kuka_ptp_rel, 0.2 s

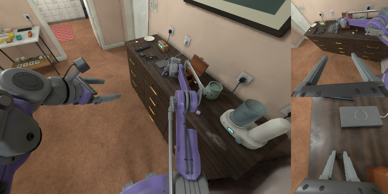R joints 25 62 98 15 57 154, 739 -490 15, 50 -3 -87, -6 -100 0, 24. L joints -10 -27 69 40 52 107, 350 -5 406, 46 -60 -66, -87 -46 -18, 80. Torso joints 313. Camera 28 -27 727, 58 -22 -79, -36 -93 0

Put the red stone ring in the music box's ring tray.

R: GRIP(0.3)
